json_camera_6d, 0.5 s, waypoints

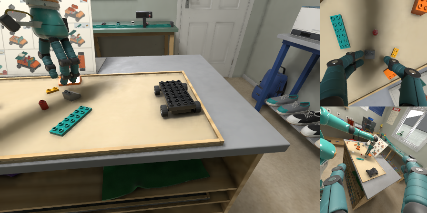R 257 -178 -39, -82 -12 57, 40 -82 41, 126, tips 0 -75 146, 12 74 147, -12 74 147. L -259 -81 399, -7 89 46, -86 -28 42, 46, tips 0 32 146, 12 -31 147, -12 -31 147. Base. Head 5 35. Camera 239, 0 -81 -58
{"right": {"position": [0.257, -0.178, -0.039], "rotation": [-0.416, -0.562, -0.715, 0.402, -0.819, 0.410], "gripper": 0.126, "thumb": [0.000, -0.075, 0.146], "index": [0.012, 0.074, 0.147], "middle": [-0.012, 0.074, 0.147]}, "left": {"position": [-0.259, -0.081, 0.399], "rotation": [-0.501, 0.369, -0.783, -0.863, -0.282, 0.420], "gripper": 0.046, "thumb": [0.000, 0.032, 0.146], "index": [0.012, -0.031, 0.147], "middle": [-0.012, -0.031, 0.147]}, "base": [0.000, 0.000, 0.000], "head": [0.090, 0.619]}

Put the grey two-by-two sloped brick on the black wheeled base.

{"right": {"position": [0.257, -0.178, -0.039], "rotation": [-0.416, -0.562, -0.715, 0.402, -0.819, 0.410], "gripper": 0.126, "thumb": [0.000, -0.075, 0.146], "index": [0.012, 0.074, 0.147], "middle": [-0.012, 0.074, 0.147]}, "left": {"position": [-0.248, -0.055, 0.411], "rotation": [-0.495, 0.378, -0.782, -0.867, -0.277, 0.414], "gripper": 0.046, "thumb": [0.000, 0.032, 0.146], "index": [0.012, -0.031, 0.147], "middle": [-0.012, -0.031, 0.147]}, "base": [0.000, 0.000, 0.000], "head": [0.090, 0.619]}
